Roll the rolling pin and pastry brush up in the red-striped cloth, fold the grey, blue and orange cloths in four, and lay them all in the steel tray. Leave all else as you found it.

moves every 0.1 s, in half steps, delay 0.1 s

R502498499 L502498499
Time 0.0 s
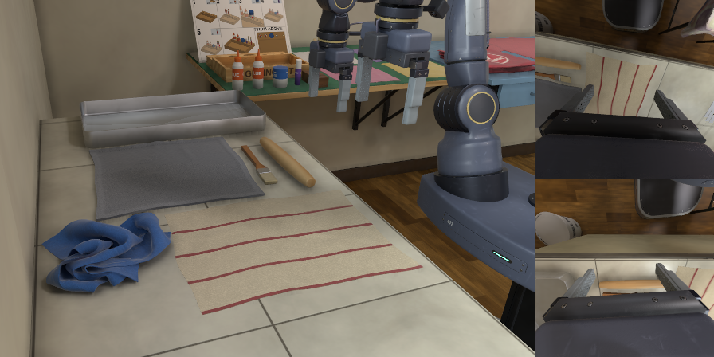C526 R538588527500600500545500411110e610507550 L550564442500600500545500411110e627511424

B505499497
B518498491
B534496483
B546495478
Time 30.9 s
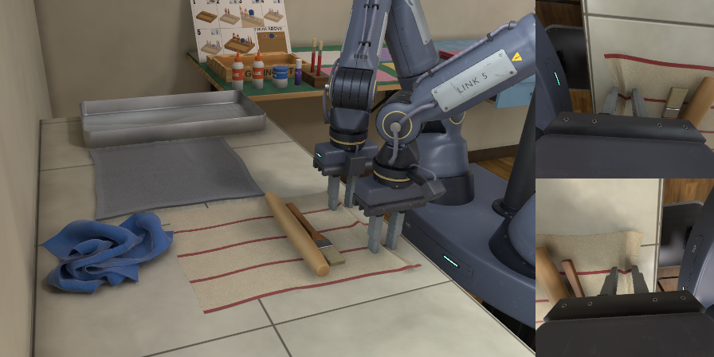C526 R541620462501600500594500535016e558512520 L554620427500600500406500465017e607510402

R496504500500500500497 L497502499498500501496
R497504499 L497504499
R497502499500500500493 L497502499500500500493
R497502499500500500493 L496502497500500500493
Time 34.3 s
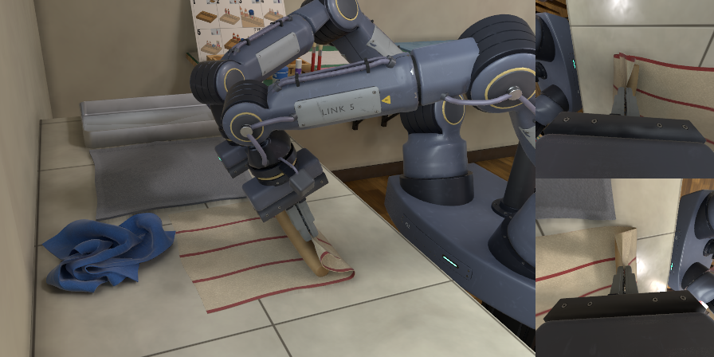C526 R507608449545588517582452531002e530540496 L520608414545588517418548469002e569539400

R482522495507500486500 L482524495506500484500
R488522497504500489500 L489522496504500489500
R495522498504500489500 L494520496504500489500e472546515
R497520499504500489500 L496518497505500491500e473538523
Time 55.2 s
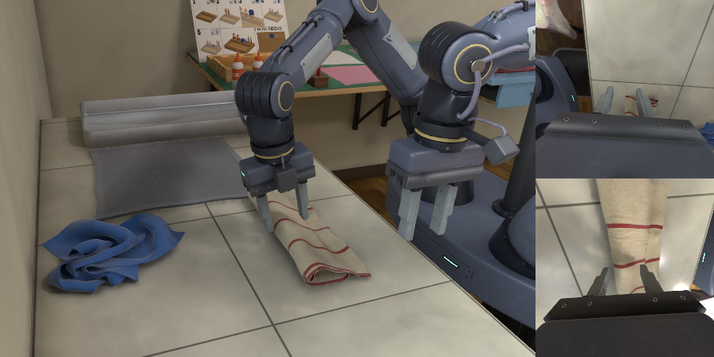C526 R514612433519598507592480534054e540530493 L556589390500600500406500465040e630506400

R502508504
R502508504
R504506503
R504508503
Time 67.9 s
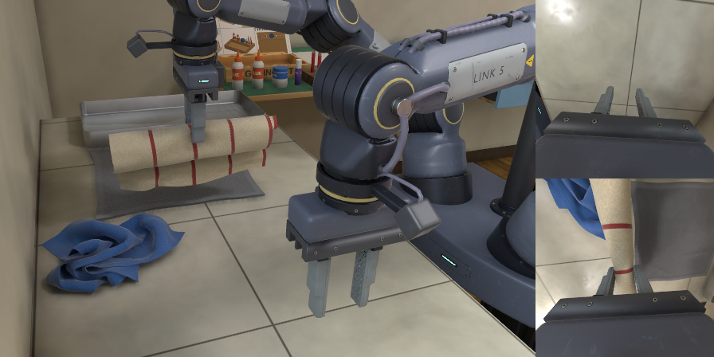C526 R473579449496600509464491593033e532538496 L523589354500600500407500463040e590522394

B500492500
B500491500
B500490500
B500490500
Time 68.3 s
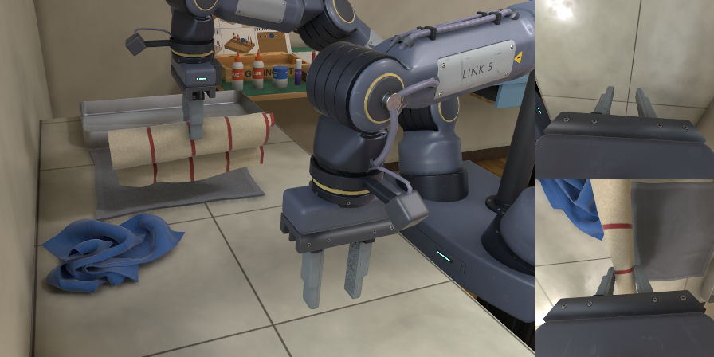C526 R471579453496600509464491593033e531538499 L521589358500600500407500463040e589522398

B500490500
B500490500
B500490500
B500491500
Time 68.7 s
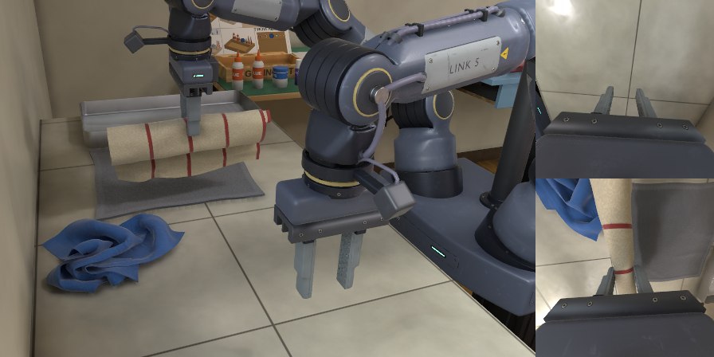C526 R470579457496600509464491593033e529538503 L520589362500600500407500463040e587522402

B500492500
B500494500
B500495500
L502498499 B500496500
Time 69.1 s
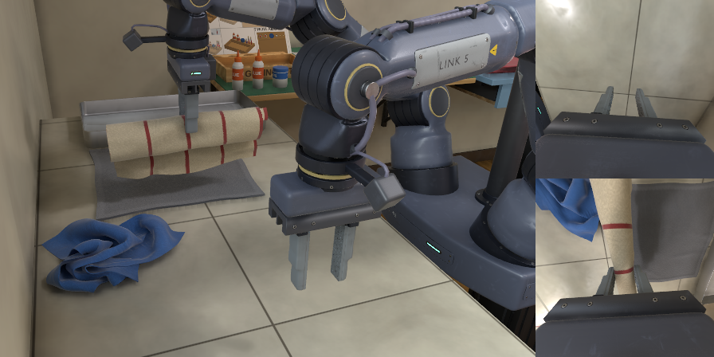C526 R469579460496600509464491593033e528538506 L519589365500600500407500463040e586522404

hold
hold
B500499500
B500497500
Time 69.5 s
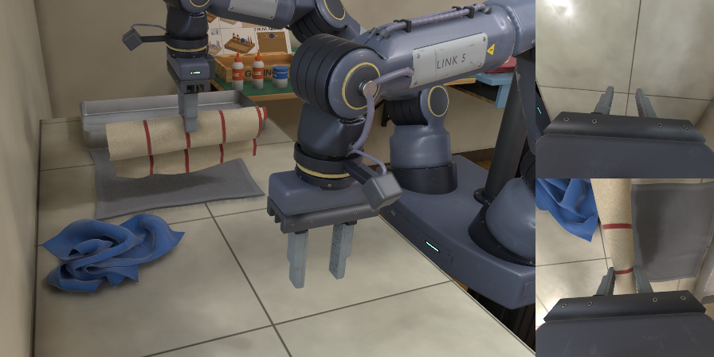C526 R469579460496600509464491593033e528538507 L519589365500600500407500463040e586522405

B500495500
B500494500
B500493500
B500491500
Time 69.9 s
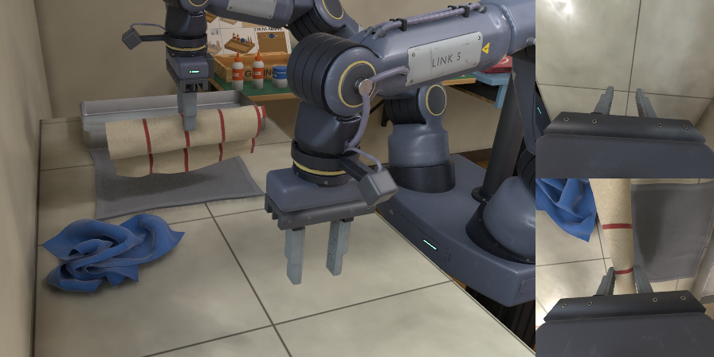C526 R468579462496600509464491593033e527538509 L518589367500600500407500463040e585522407

B500490500
B500490500
B500490500
B500490500
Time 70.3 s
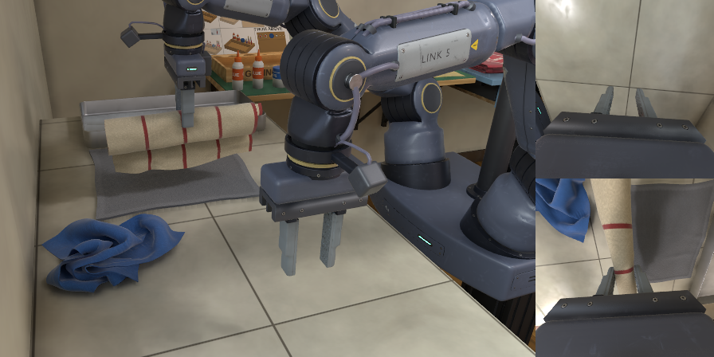C526 R466579466496600509464491593033e525538513 L516589371500600500407500463040e584522411

B500490500
B500491500
B500492500
B500492500
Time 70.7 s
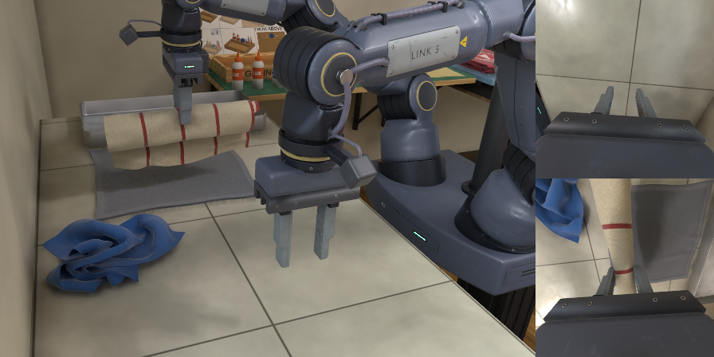C526 R465579470496600509464491593033e524538517 L515589375500600500407500463040e582522415

B500493500
B500495500
B500497500
hold
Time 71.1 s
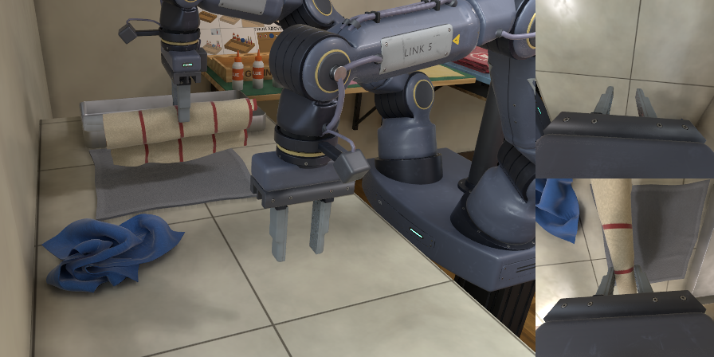C526 R464579472496600509464491593033e523538519 L514589377500600500407500463040e581522417

B500499500
B500498500
B500497500
B500495500
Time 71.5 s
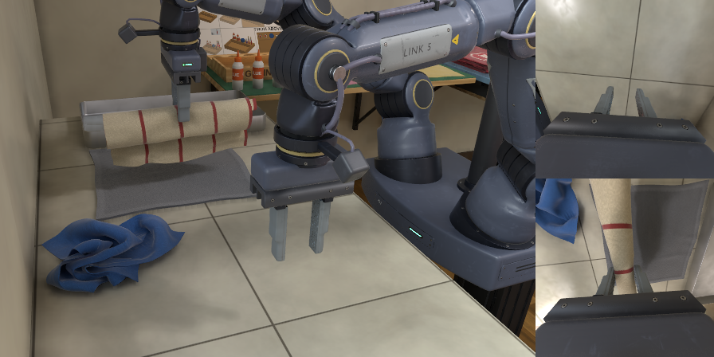C526 R464579473496600509464491593033e523538519 L513589378500600500407500463040e581522418

B500494500
B500493500
B500492500
B500491500
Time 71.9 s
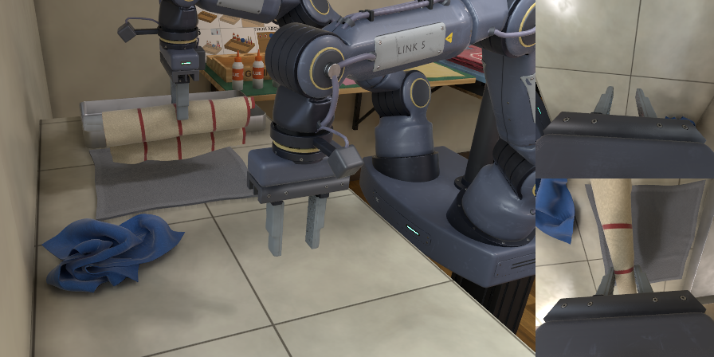C526 R462579476496600509464491593033e522538522 L512589381500600500407500463040e580522421

B500490500
B500490500
B500490500
B500490500
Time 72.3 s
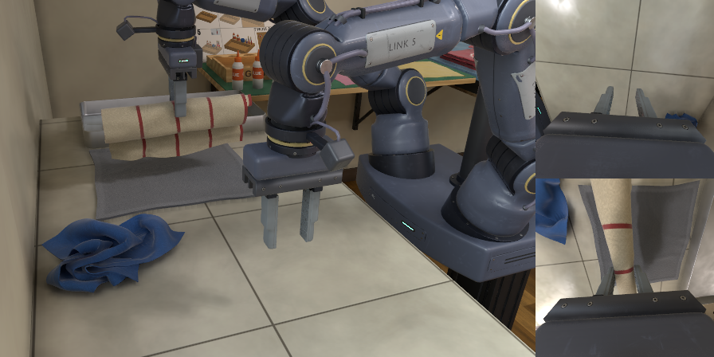C526 R461579480496600509464491593033e520538526 L511589386500600500407500463040e578522425

B500490500
B500491500
B500493500
B500494500
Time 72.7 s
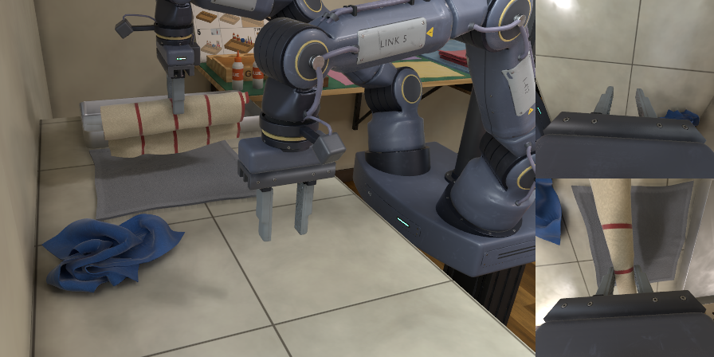C526 R459579484496600509464491593033e519538530 L509589389500600500407500463040e577522428

B500495500
B500496500
hold
hold
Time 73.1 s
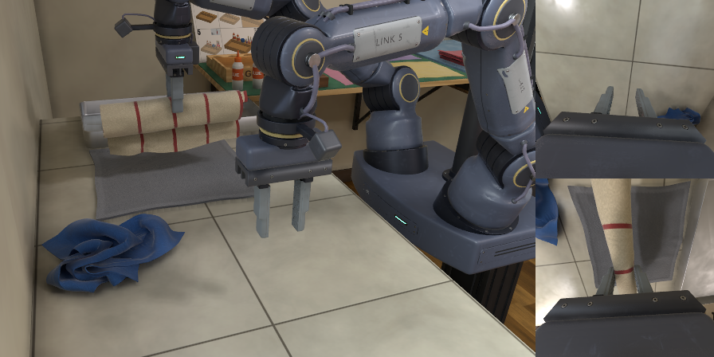C526 R459579485496600509464491593033e518538531 L509589390500600500407500463040e576522430

B500499500
B500497500
B500495500
B500493500
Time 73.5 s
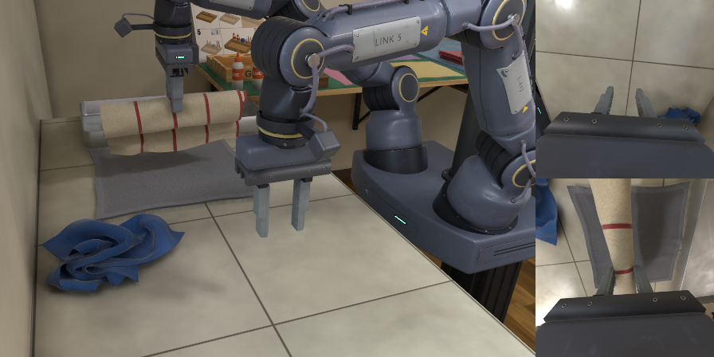C526 R458579486496600509464490593033e518538533 L508589391500600500407500463040e576522431

B500492500
B500491500
B500491500
B500490500
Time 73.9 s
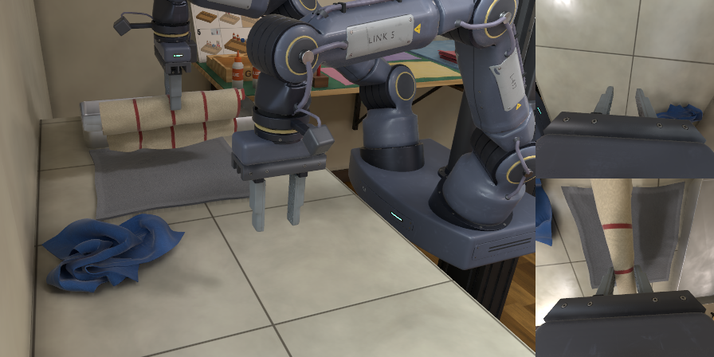C526 R457579490496600509464491593033e516538536 L507589395500600500407500463040e574522434

B500490500
B500490500
B500490500
B500491500
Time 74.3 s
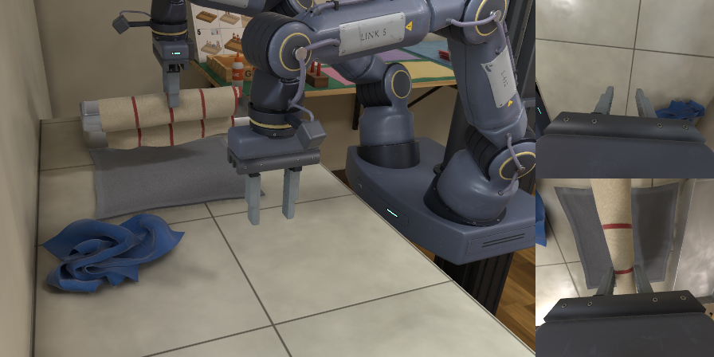C526 R455579494496600509464491593033e515538540 L505589399500600500407500463040e573522438

B500492500
B500493500
B500494500
B500495500
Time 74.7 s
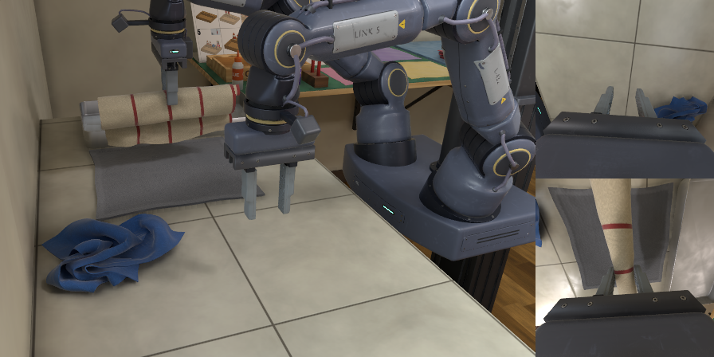C526 R454579497496600509464491593033e513538543 L504589402500600500407500463040e572522441

B500497500
hold
B500499500
B500498500
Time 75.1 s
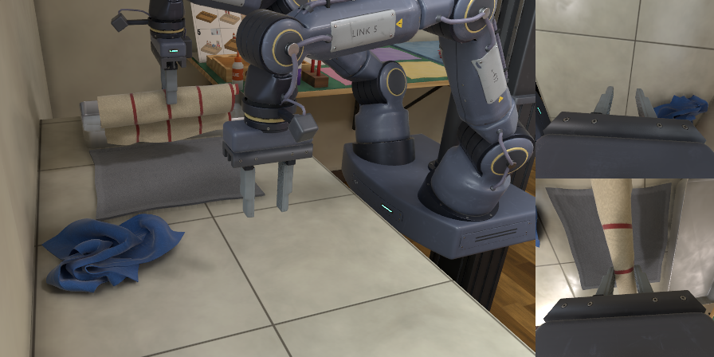C526 R454579497496600509464491593033e513538544 L504589402500600500407500463040e571522442

B500496500
B500495500
B500493500
B500492500
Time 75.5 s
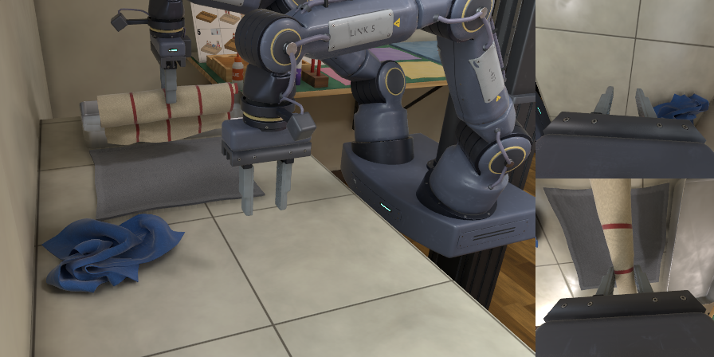C526 R453579499496600509464490593033e512538546 L503589404500600500407500463040e570522444

B500491500
B500491500
B500490500
B500490500
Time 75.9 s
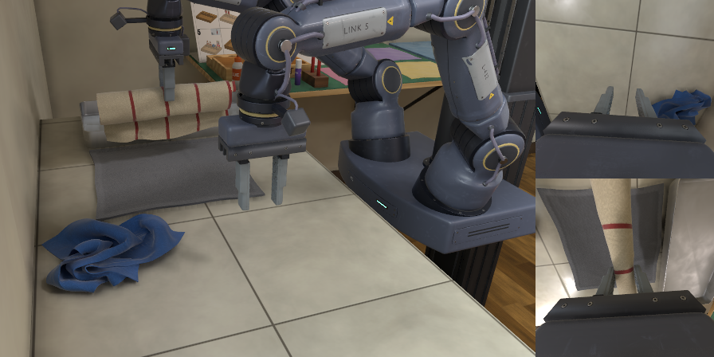C526 R452579503496600509464491593033e511538550 L502589408500600500407500463040e569522448

B500490500
B500490500
B500491500
B500492500
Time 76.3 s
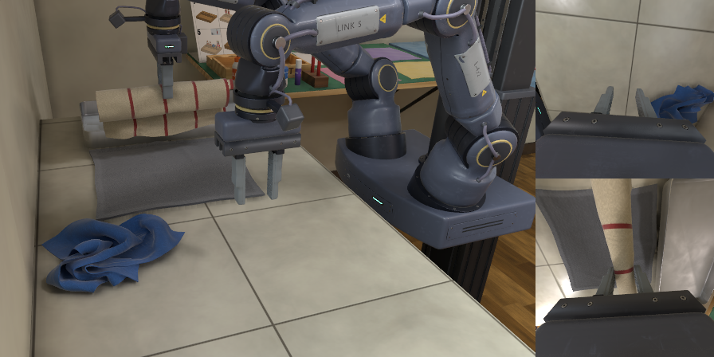C526 R450579507496600509464491593033e509538554 L500589412500600500407500463040e567522452

B500493500
B500494500
B500496500
B500497500
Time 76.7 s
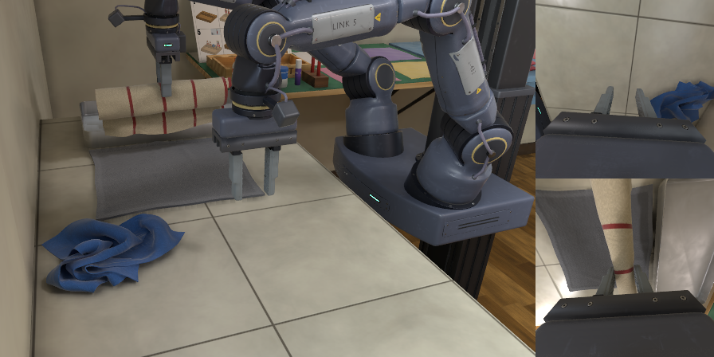C526 R449579510496600509464491593033e508538556 L499589415500600500407500463040e566522454

hold
hold
B500498500
B500496500
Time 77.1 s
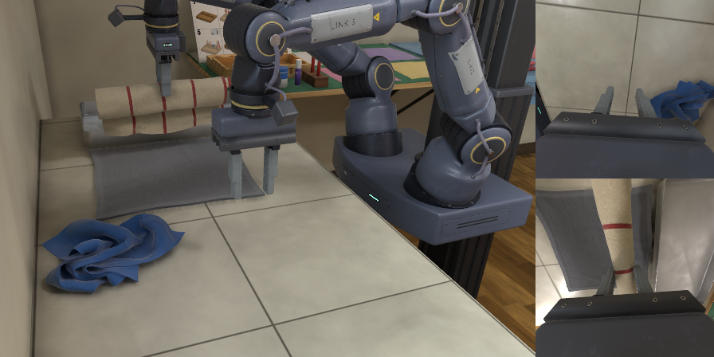C526 R449579510496600509464490593033e508538557 L499589415500600500407500463040e566522455

B500494500
B500493500
B500492500
B500491500
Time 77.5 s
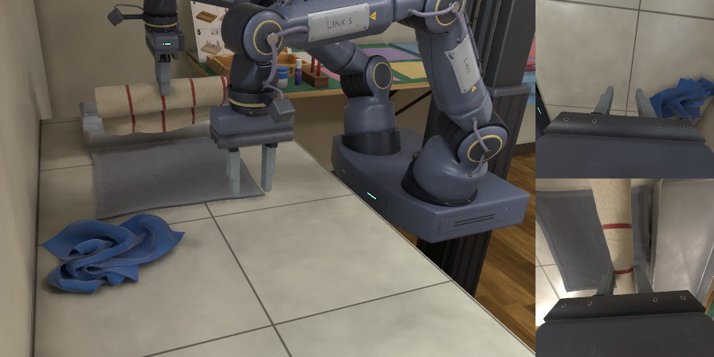C526 R448579513496600509464491593033e507538559 L498589418500600500407500463040e565522458

B500490500
B500490500
B500490500
B500490500
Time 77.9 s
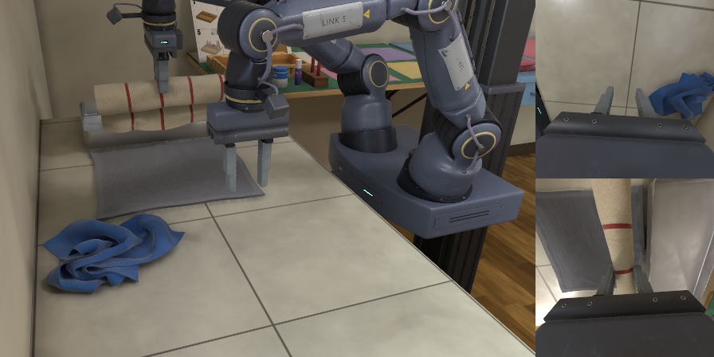C526 R446579517496600509464491593033e505538563 L496589422500600500407500463040e564522462

B500491500
B500491500
B500492500
B500493500
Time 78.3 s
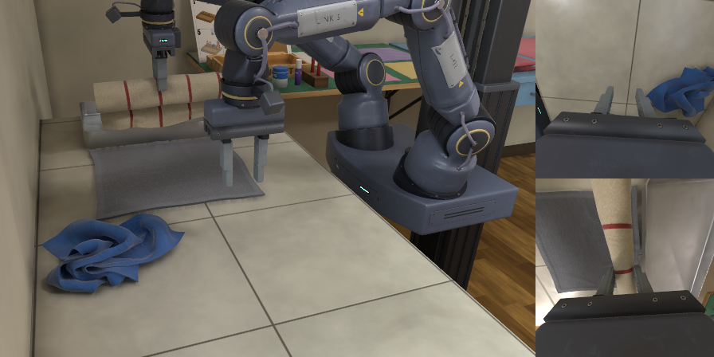C526 R445579521496600509464491593033e504538567 L495589426500600500407500463040e562522465

B500495500
B500496500
hold
B500499500
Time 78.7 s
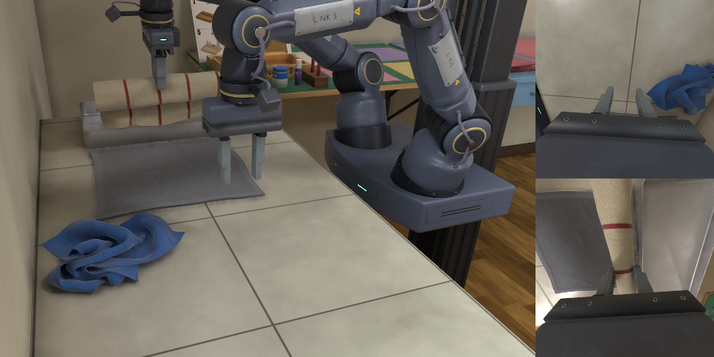C526 R444579522496600509464491593033e503538569 L494589427500600500407500463040e561522467

B500499500
B500497501
B500496500
B500494500
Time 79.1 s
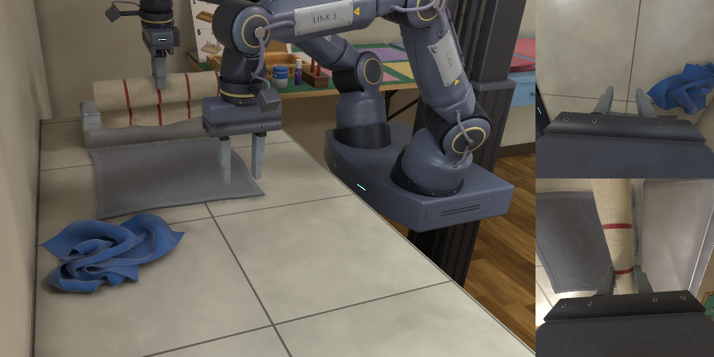C526 R444579523496600509463491593033e503538570 L494589428500600500407500463040e561522468

B500493500
B500492500
B500491500
B500490500
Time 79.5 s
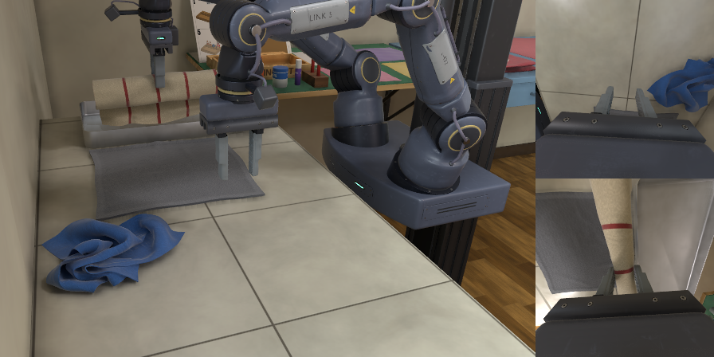C526 R443579526496600509463491593033e502538573 L492589431500600500407500463040e560522471

B500490500
B500490500
B500490500
B500490500
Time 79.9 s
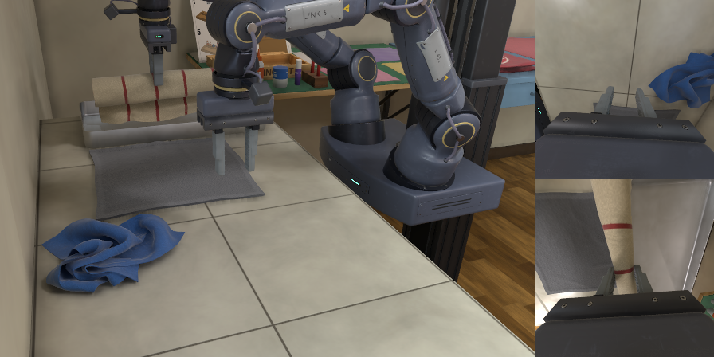C526 R441579531496600509463491593033e500538577 L491589436500600500407500463040e558522475

B500491500
B500492500
B500494500
B500495500
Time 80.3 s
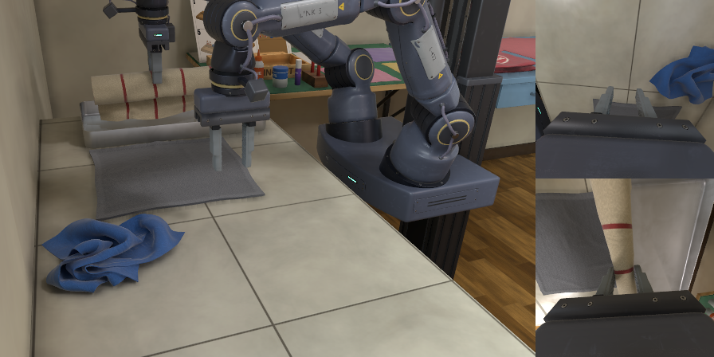C526 R440579534496600509463491593033e499538580 L490589439500600500407500463040e557522478

B500496500
hold
hold
B500499500
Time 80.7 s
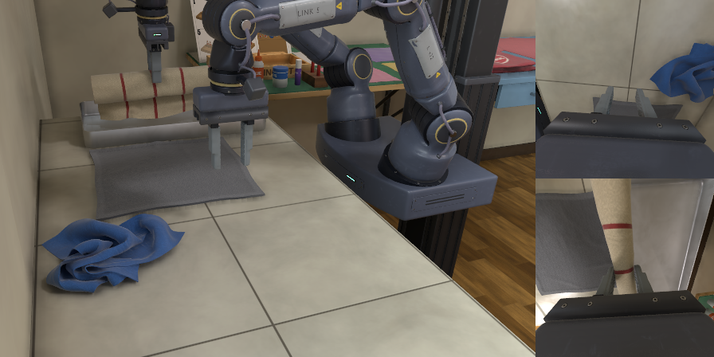C526 R439579535496600509463491593033e498538581 L489589440500600500407500463040e557522479

B500497500
B500495500
B500494500
B500493500
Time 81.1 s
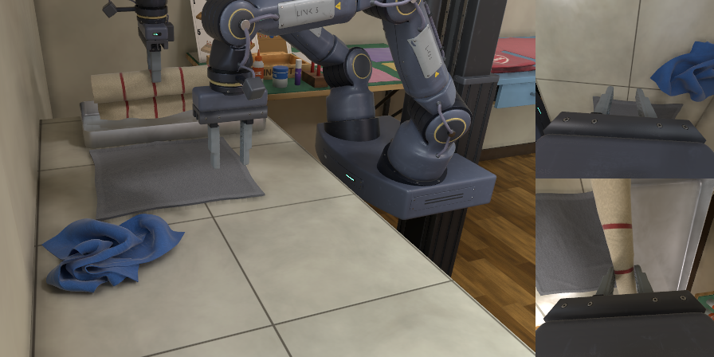C526 R439579536496600509463491593033e498538583 L488589441500600500407500463040e556522481

B500492500
B500491500
B500490500
B500490500
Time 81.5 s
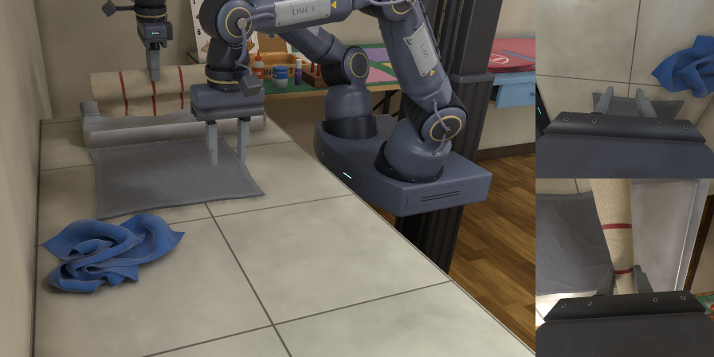C526 R437579540496600509463491593033e496538586 L487589445500600500407500463040e554522485

B500490500
B500490500
B500490500
B500491500
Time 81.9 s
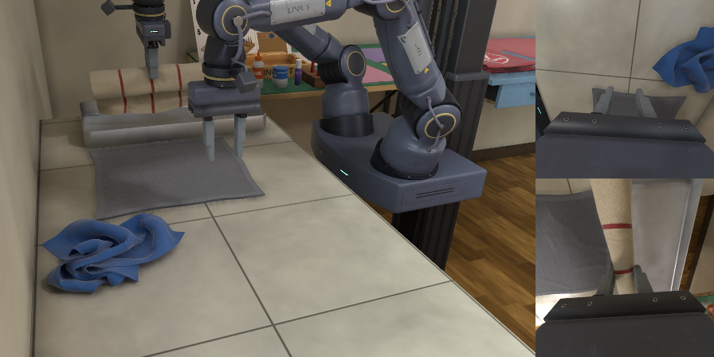C526 R435579544496600509463491593033e495538590 L485589449500600500407500463040e553522489

B500492500
B500494500
B500495500
B500496500
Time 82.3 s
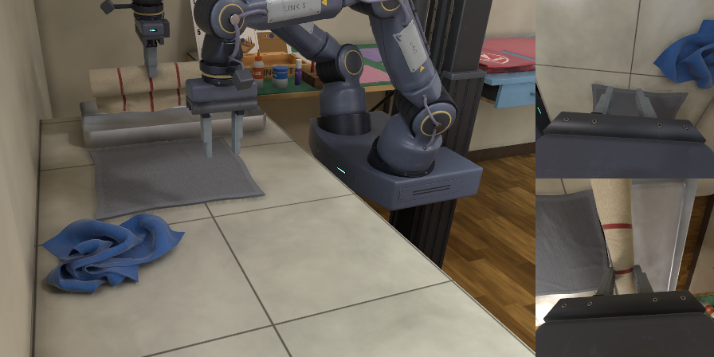C526 R434579547496600509463491593033e494538593 L484589452500600500407500463040e552522491

hold
B500499500
B500497500
B500492500
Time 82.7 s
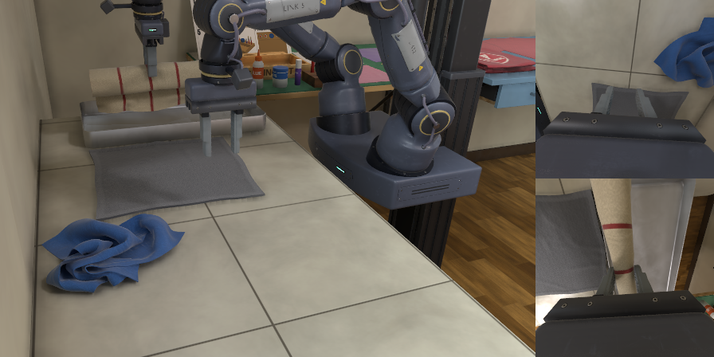C526 R434579547496600509463490593033e493538594 L484589452500600500407500463040e551522492

B500488500
R502498504497500499500 B500486500
R502498504 B500486500
B500487500
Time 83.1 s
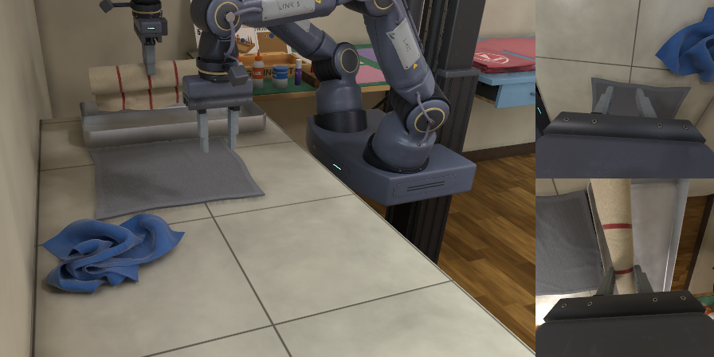C526 R432579553497600508463492593033e491538600 L482589458500600500407500463040e549522498

R503498501 B500490500
B500494500
hold
hold
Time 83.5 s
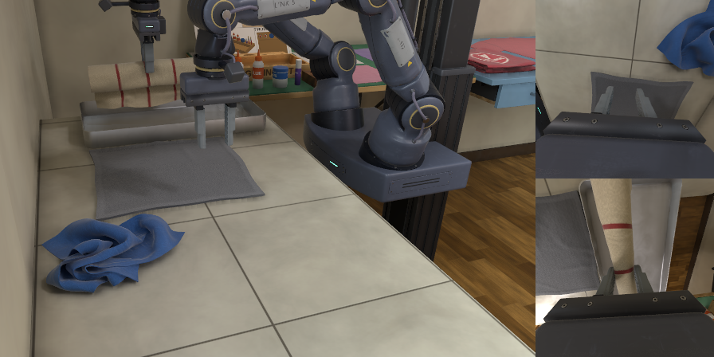C526 R431579556497600508463492593033e490538602 L481589461500600500407500463040e548522500

hold
hold
hold
hold
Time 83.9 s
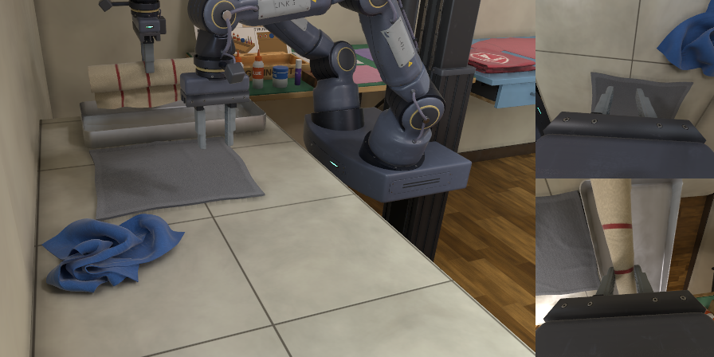C526 R431579555497600508463492593033e490538602 L481589461500600500407500463040e548522500

hold
hold
hold
hold
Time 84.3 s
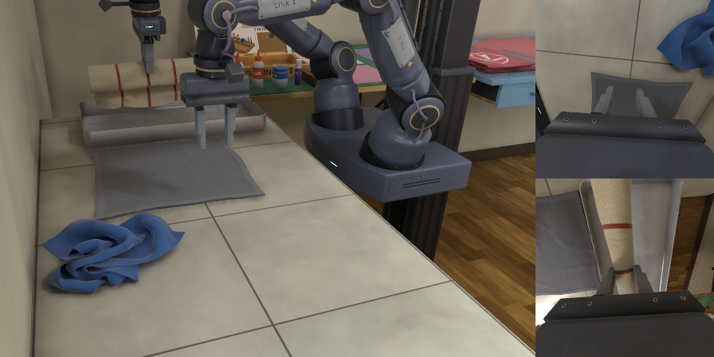C526 R431579555497600508463492593033e490538602 L481589461500600500407500463040e548522500

hold
hold
hold
hold
hold
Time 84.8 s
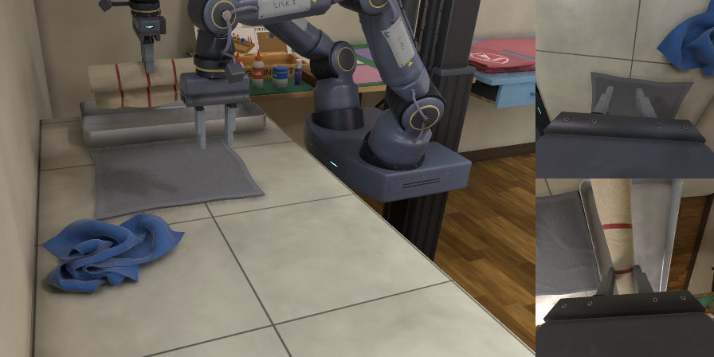C526 R431579555497600508463492593033e490538602 L481589461500600500407500463040e548522500

hold
R503520496
R506544493
R506550493
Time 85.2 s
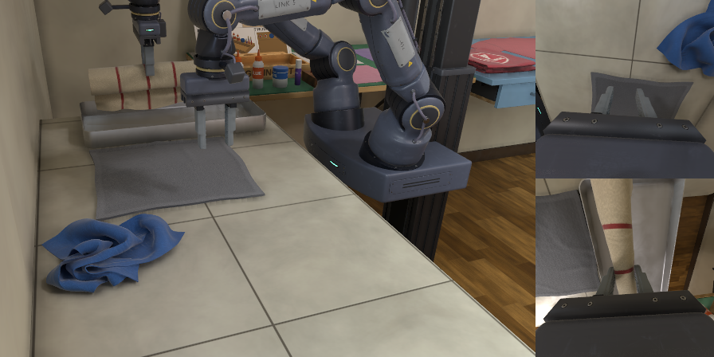C526 R431584554497600508463491593033e489538603 L481589461500600500407500463040e548522500

R502544495
R501538497500498500500
R502536499
R502530504
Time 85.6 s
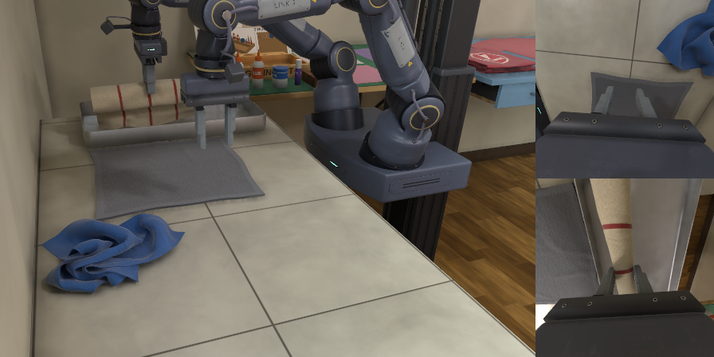C526 R431594553497600508463491592033e488539605 L481589461500600500407500463040e548522500

R501528506
R498522510
R498518514
R495512518
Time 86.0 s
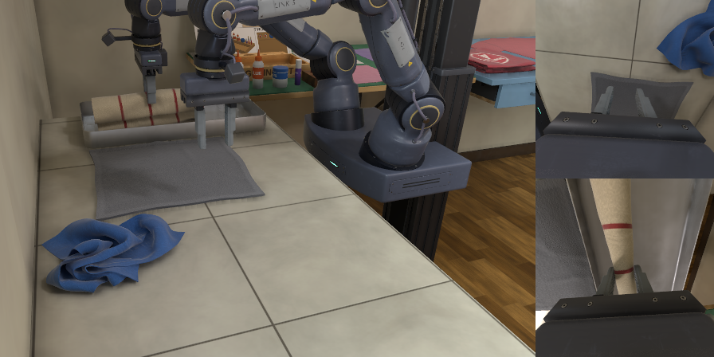C526 R431599555497600508463491592033e487539607 L481589461500600500407500463040e548522500

R493508523
R491506528
R490506531
R490508531
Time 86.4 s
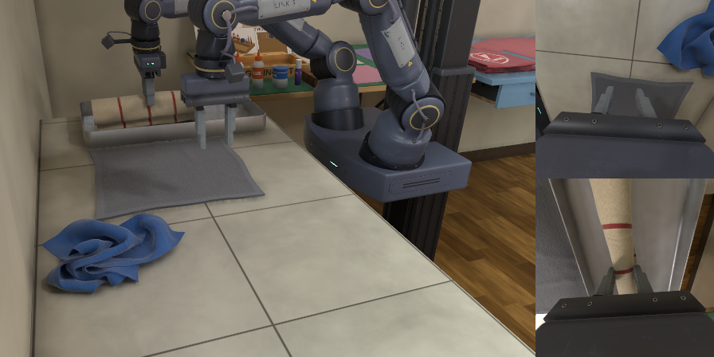C526 R428602561497600508463491592033e486539611 L481589461500600500407500463040e548522500

R489510529
R489510529
R492510530
R493512528
